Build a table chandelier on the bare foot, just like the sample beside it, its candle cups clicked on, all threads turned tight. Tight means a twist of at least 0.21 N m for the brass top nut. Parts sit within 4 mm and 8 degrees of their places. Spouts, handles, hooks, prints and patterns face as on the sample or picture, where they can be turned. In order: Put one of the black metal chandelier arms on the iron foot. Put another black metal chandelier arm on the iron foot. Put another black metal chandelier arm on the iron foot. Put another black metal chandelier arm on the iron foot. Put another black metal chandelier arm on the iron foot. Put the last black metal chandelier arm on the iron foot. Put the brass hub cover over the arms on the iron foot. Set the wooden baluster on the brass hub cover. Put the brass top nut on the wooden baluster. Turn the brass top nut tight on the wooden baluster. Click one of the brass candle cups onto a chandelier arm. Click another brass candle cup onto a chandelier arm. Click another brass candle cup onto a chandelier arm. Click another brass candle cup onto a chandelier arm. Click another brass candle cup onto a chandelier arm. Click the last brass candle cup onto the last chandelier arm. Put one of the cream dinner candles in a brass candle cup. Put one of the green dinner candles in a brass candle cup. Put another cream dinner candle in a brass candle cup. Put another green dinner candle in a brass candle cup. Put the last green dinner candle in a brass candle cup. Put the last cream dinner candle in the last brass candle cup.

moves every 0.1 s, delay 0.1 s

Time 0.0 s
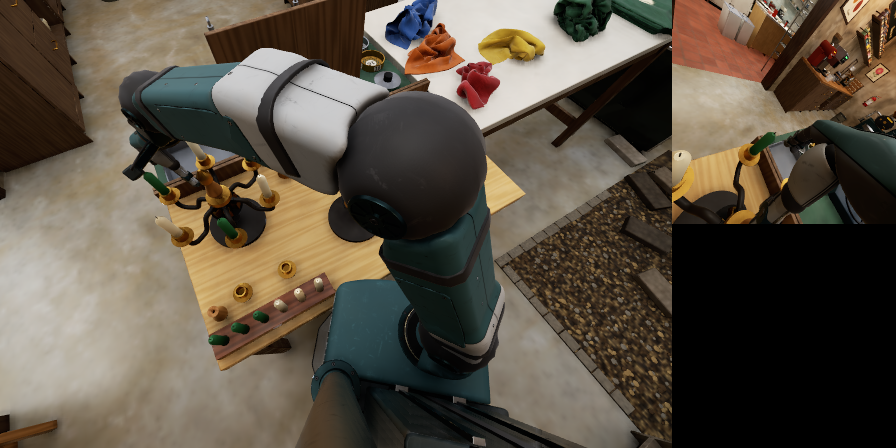C563 R414608338500600501414500551096t515488623i521606624m504606625e513533282

hold
R500498500
R500494500e500494500
R500489500e500488500
R501484500e500482500
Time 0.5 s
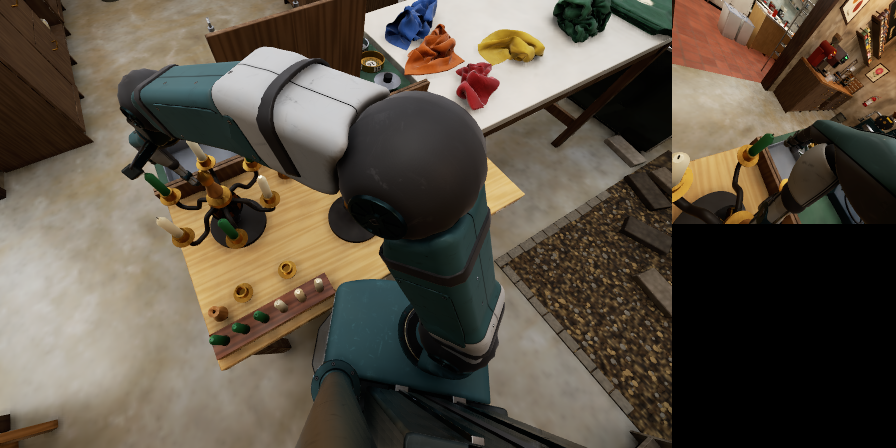C563 R414608339500600501414500551096t515488623i521606624m504606625e513533282

R501479500e500480500
R500474500e501479499
R500475500e501480499
R500479500e500480500
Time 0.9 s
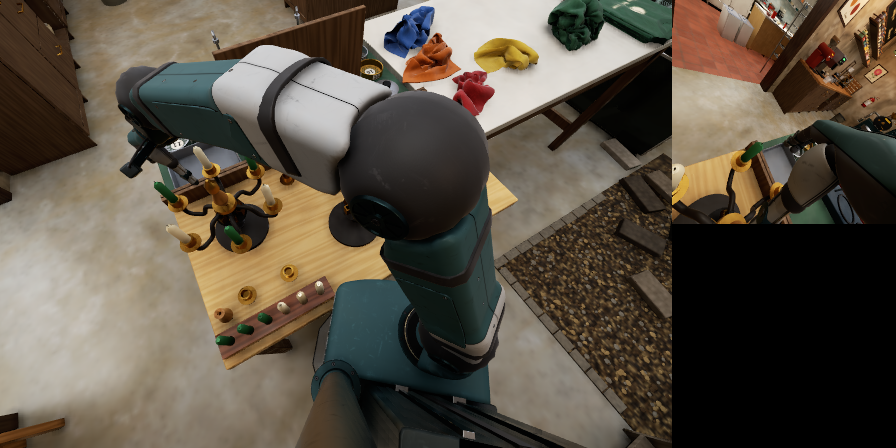C563 R414606339500600501414500551096t515488623i521606624m504606625e514533282

R500480500e500480500
R500480500e500480500
R500481500e500480500
R500481500e500480500
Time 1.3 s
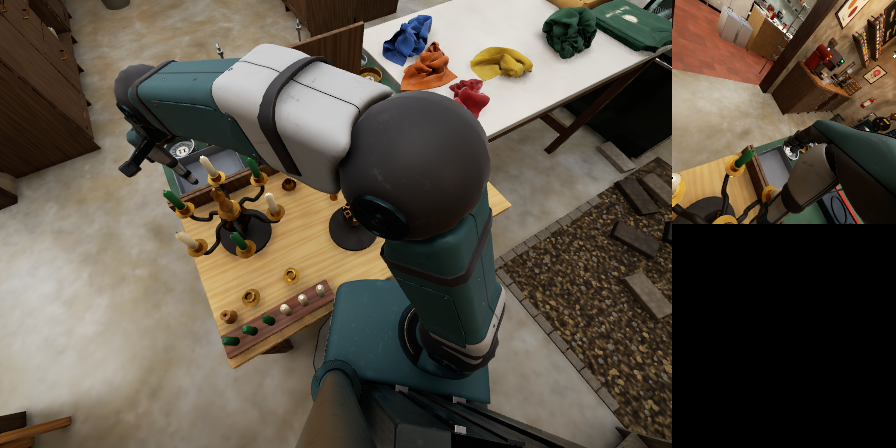C563 R414606339500600501414500551096t515488623i521606624m504606625e514533282

R500479500e500480500
R500480500e500480500
R501480500e500480500
R501480500e500480500
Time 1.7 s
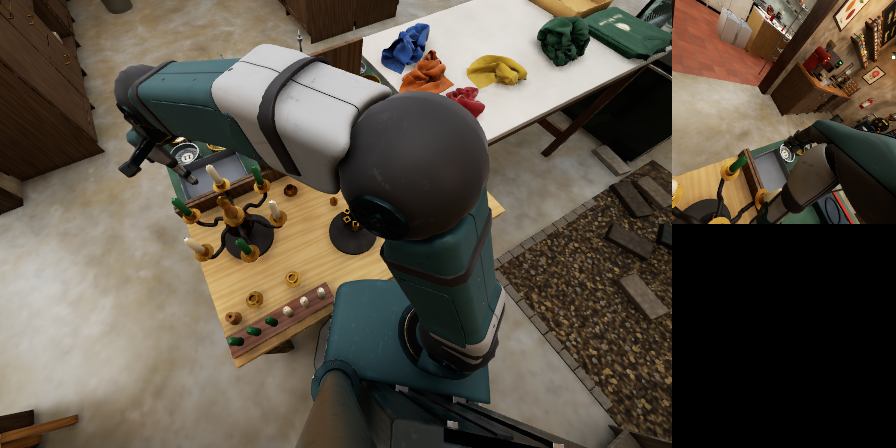C563 R414606339500600501414500551096t515488623i521606624m504606625e514533282

R500480500e500480500
R500480499e500480500
R500480499e500480500
R500480500e500480500
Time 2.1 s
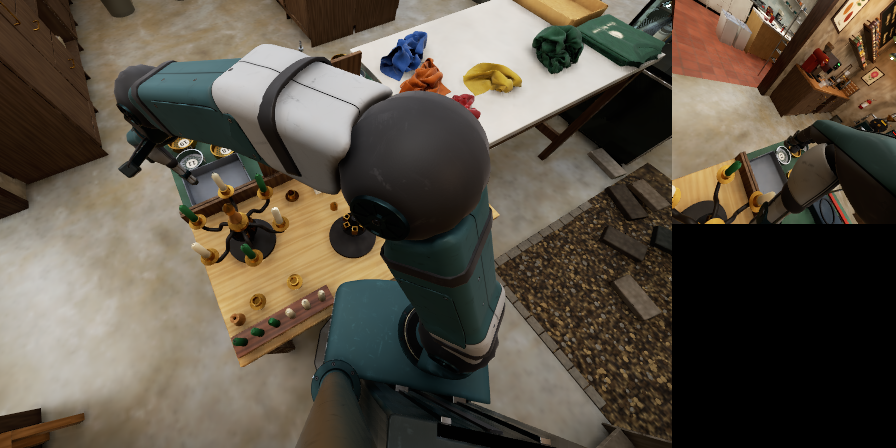C563 R414606338500600501414500551096t515488623i521606624m504606625e514533282

R500481500e500480500
R500482500e500480500
R501486500e499481501
R501491500e499487501
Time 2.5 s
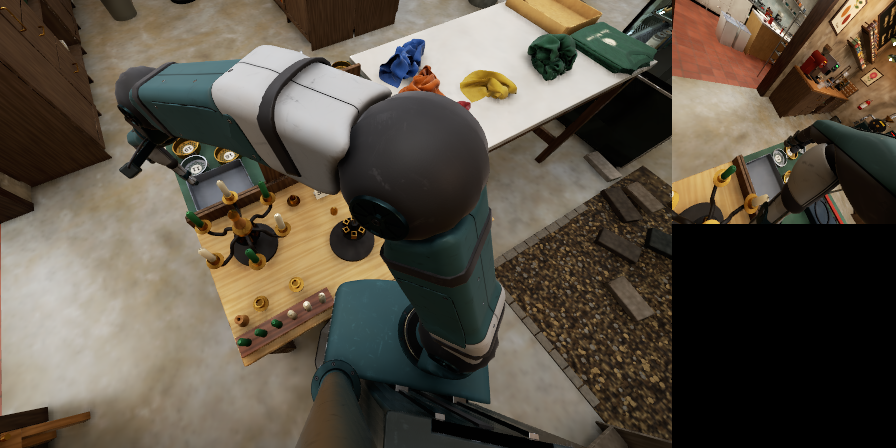C563 R414608338500600501414500551096t515488623i521606624m504606625e514533282

hold
hold
hold
hold
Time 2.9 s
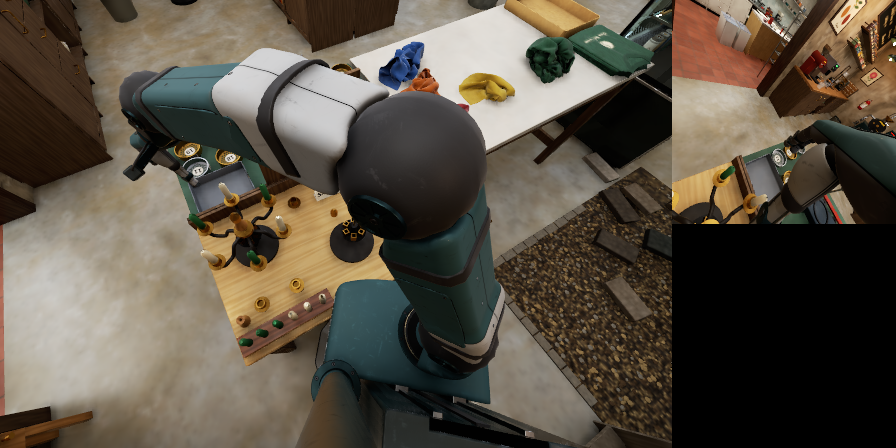C563 R414608338500600501414500551096t515488623i521606624m504606625e513533282

hold
hold
hold
Ri501500500m501500500
Ri502500500m502500500
Ri502500500
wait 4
R506501502500501500500t500506501i500491501m500493500
R513502504500502500500t500511501i500485501m500488500
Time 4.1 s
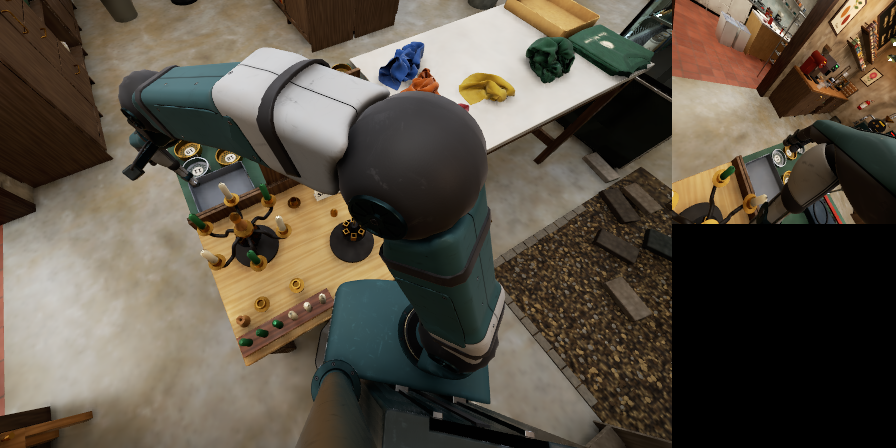C563 R414608338500600501414500551096t515488623i523605624m506606625e513533282

R525504508500504500500t500515501i501487500m500488500
R537506512500506500500t500513500i501489500m500488500
R545508514500507500500t500512500i500488500m500488500
R550509516500508500500t500512500i500487500m501488500
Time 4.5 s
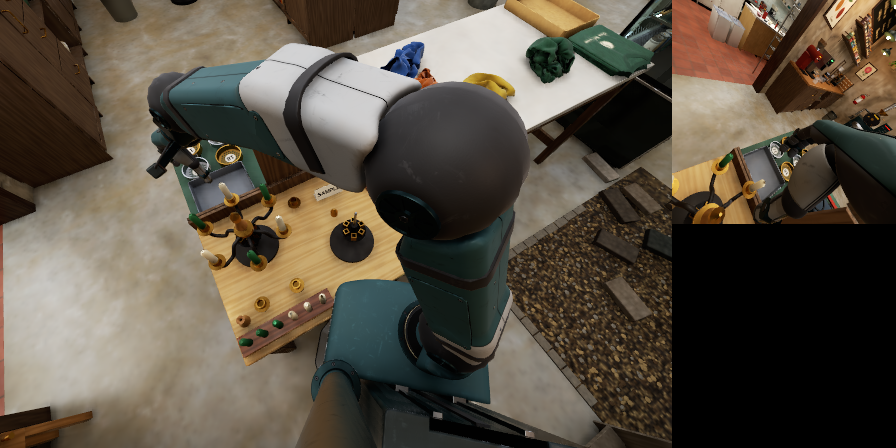C563 R424610342500600500417500556072t515503625i524589625m506592625e519530281

R553510517500509500500t500512500i500488500m501488500
R554510518500510499500t500511500i500488500m500488500
R554510518500510499500t500510500i500490500m500488500
R553510518500511499500t500509500i500495500m500493500
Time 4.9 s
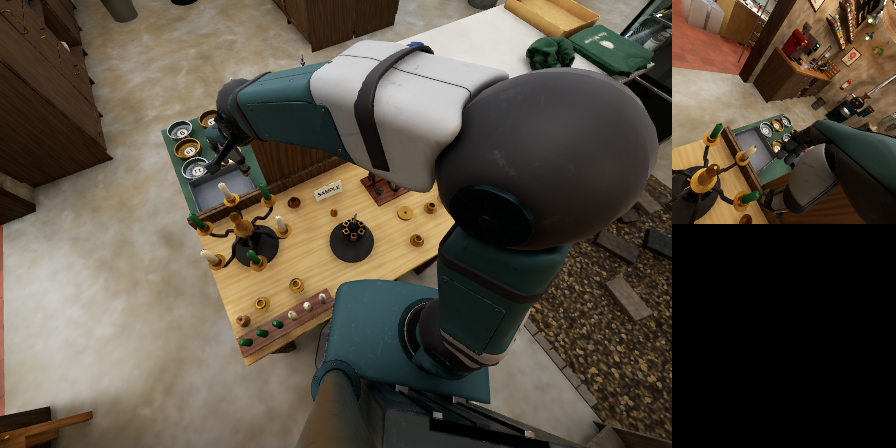C563 R446614349500600500426500567042t515517624i524573625m507577625e530526278

R553510518500511500500t500503500i500497500m500495500
R554509518500511500500t500504500m500496500
R554509519500512499500t500504499i500497499m500497499
R555510519500512499500t501515496i499492498m500493497
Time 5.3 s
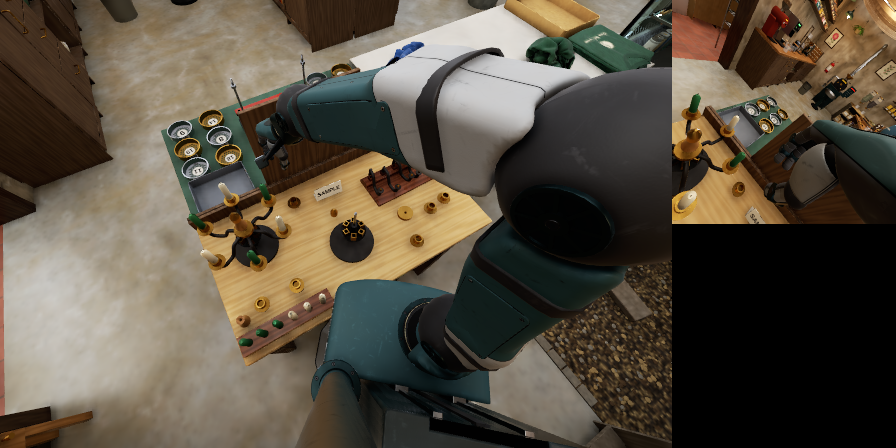C563 R468619356500600501438499578028t515524625i524567625m507568625e538524275

R555510519500513499500t500505499i500497499m500497499
R555510518500513499500t501510498i499496499m500495499
R555510518500513499500t499493502i500505501m500503502
R555510518500513499500
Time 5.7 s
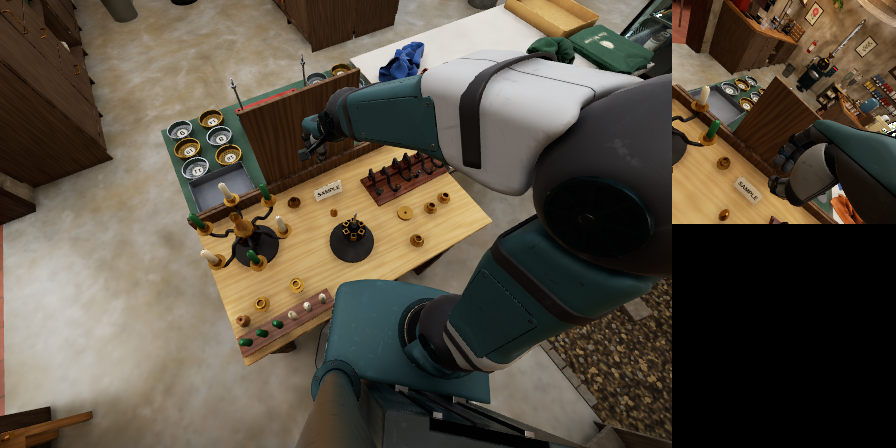C563 R494624364500600500456500590011t516536622i523561624m507562624e543523274

R555509519500513500500
R556509519500514500500
R556510518500513499500
R556510518501513499500
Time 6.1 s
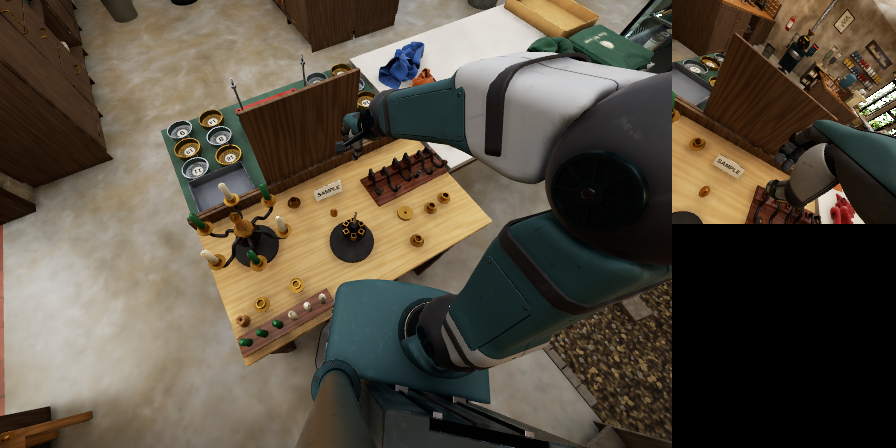C563 R513628371500600500473500596023t515528624i523566625m507566625e545523276

R556510518501513499500
R556510518500513500500
R556511517500513500500
R556510518500513499500
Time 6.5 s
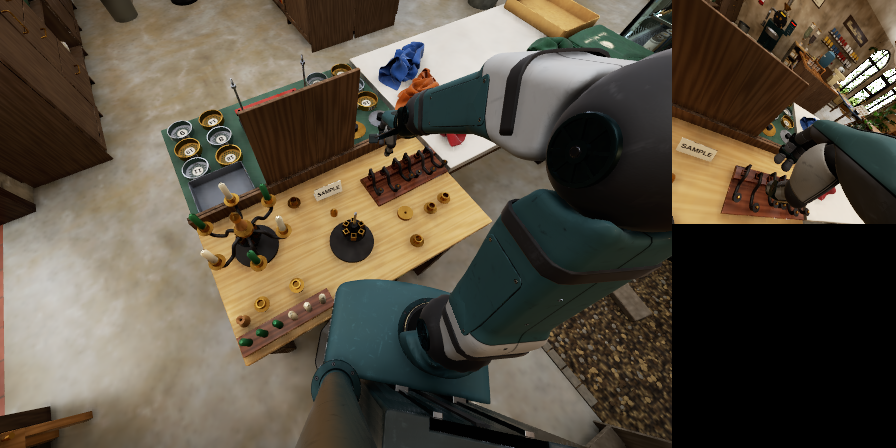C563 R539633380500600500495500600024t515527624i523566625m507566625e548525283

R556510518500512499500
R556510517500511499500
R556510517501511499500
R556510517501511500500
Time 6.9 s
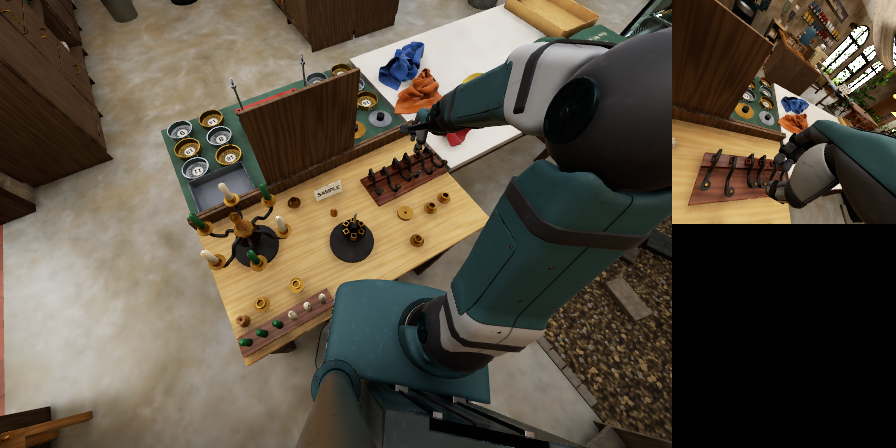C563 R562637387500600500513500599024t515527624i523566625m507566625e554528292

R556510517500511500500
R555510516500510499500
R550509515500508499500
R544508513500507499500
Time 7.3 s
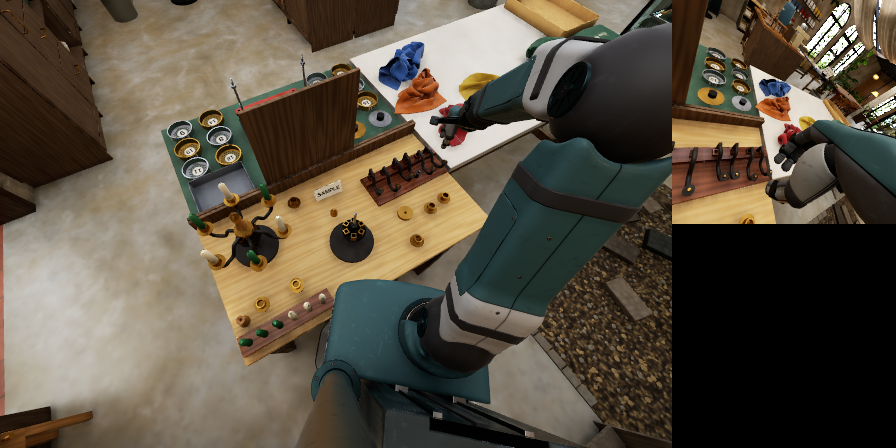C563 R584642394500600500529500596024t515527624i523566625m507566625e562534302

R532506509501505499500
R520503505501503499500
R510501502
hold
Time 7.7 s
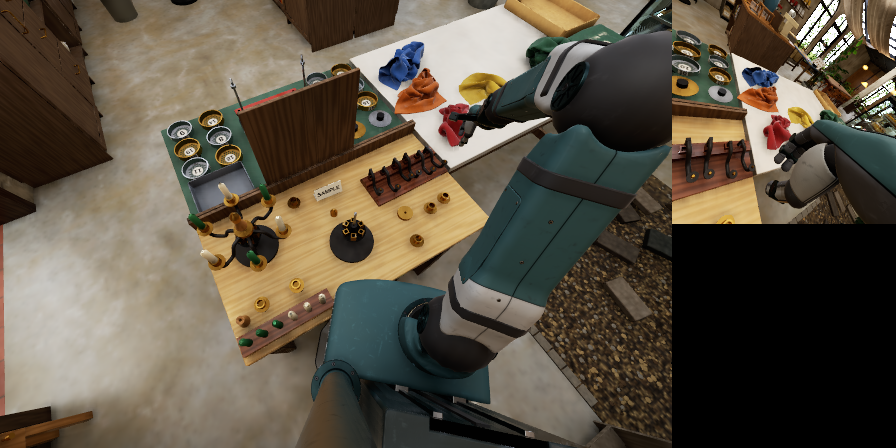C563 R596644398500600500535500594024t515527624i523566625m507566625e565536305

R501500500500500500500
hold
hold
R495503501501501501500
R489507502503503503500
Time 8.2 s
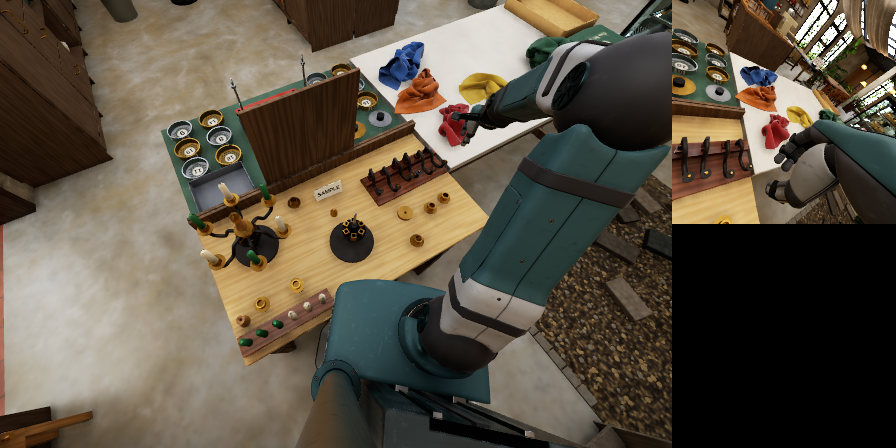C563 R596644398500600500535500594024t515527624i523566625m507566625e566536305

R479514503505506506500
R470520504507508509500
R464526506508510512500
R460530507509511514500
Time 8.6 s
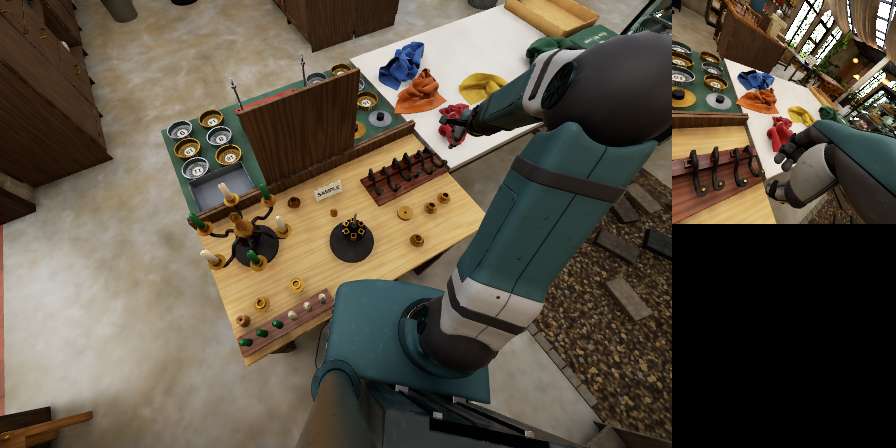C563 R586651400490599509545496589024t515527624i523566625m507566625e563539309

R458533507510511515500
R459534507510511515500
R461536506509511516500
R463539505508511517500
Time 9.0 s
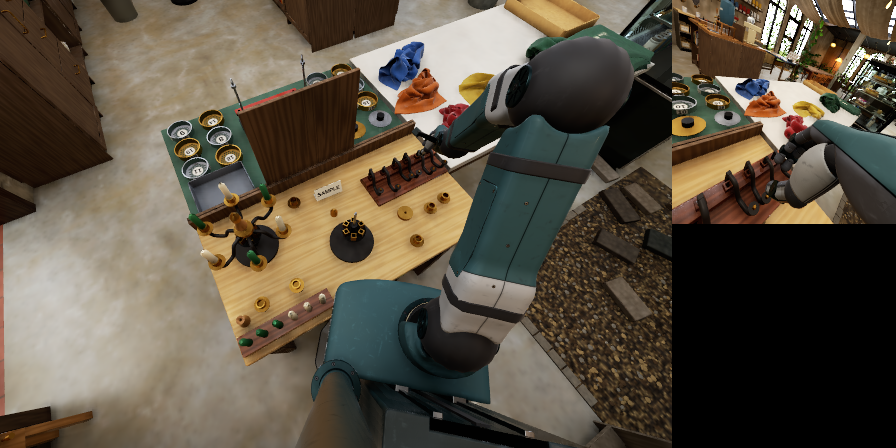C563 R570663403473593524558496581024t515527624i523566625m507566625e560544317

R467543505508511517500
R472546504508512518500
R479544503507511517500
R487539501506510514500
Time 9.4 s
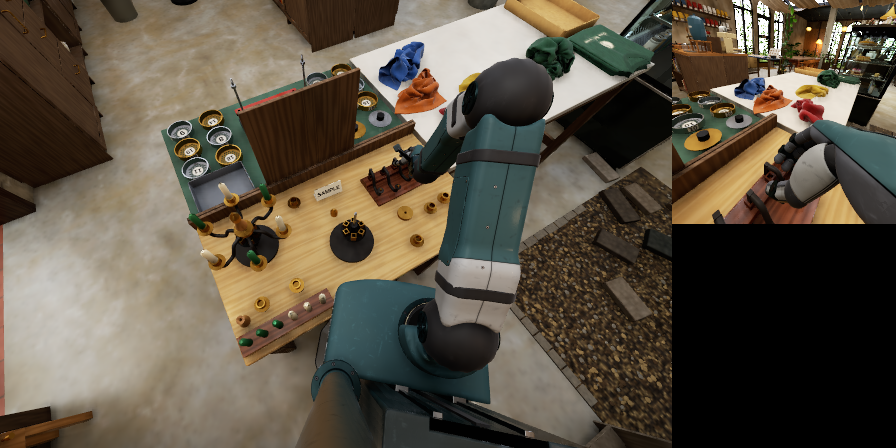C563 R553684406454578542573506568024t515527624i523566625m507566625e555563333

R494529499505508510500
R498518499503505506500
R499508500501502503500
R500502500
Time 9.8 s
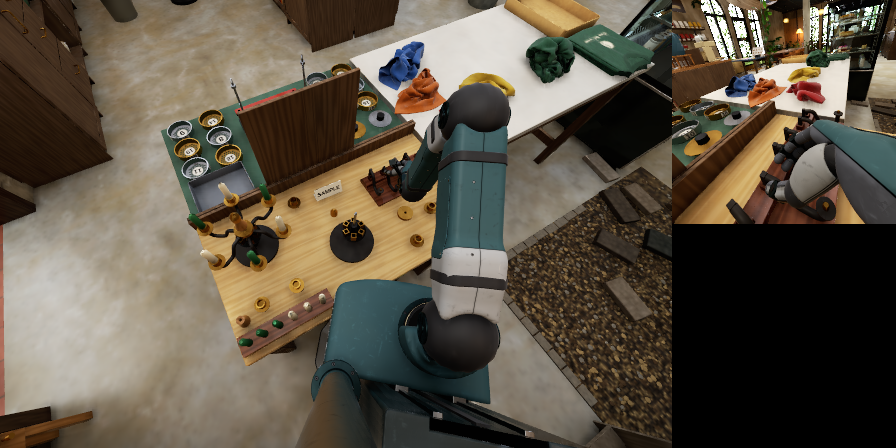C563 R550695406448569551578513561024t515527624i523566625m507566625e555572338

hold
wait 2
R500503500
R500507500
R500512500
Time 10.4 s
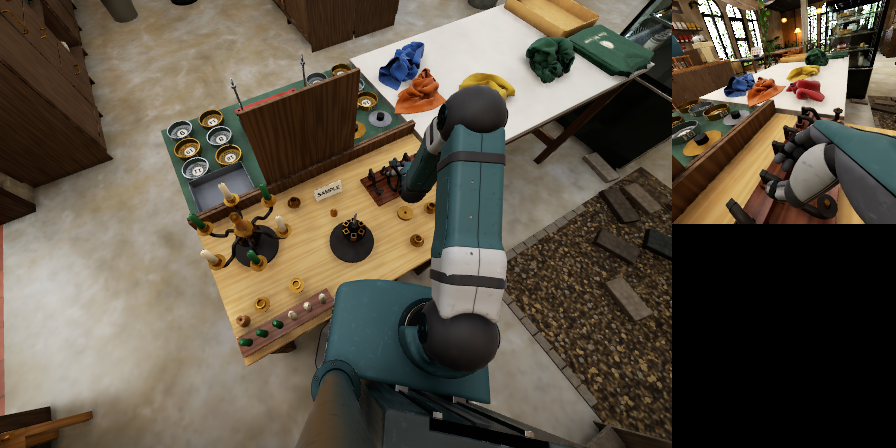C563 R550695406448568551578513561024t515527624i523566625m507566625e555573339

R500515500
R500512501
R500508500
R500504500
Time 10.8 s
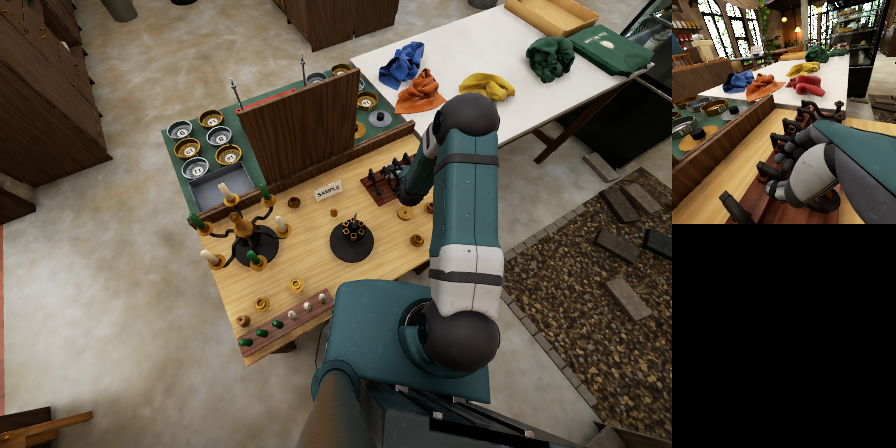C563 R550701407448569551578513561024t515527624i523566625m507566625e555578341

hold
hold
hold
Rt500506500i500496500m500495500
hold
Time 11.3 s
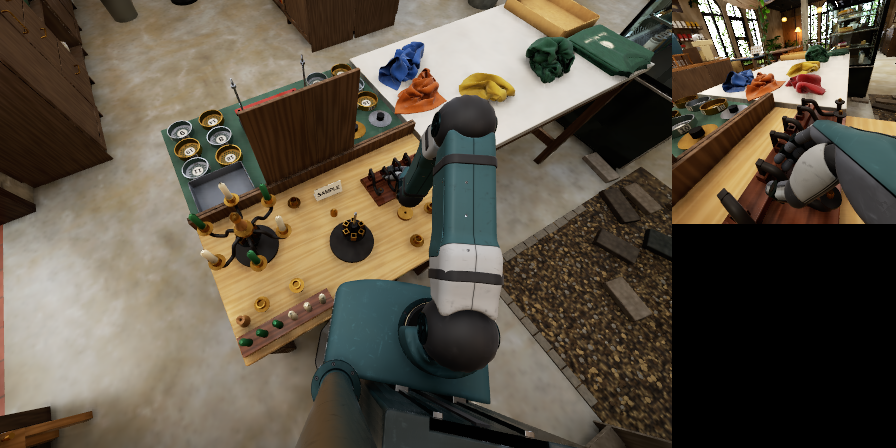C563 R550702407448568551578513561022t515528624i523566625m507565626e555579341

Ri500496500m500494500
Rt500504500i500496500m500494500
Rt500504500i500496500m500494500
Rt500504500i500496500m500494500
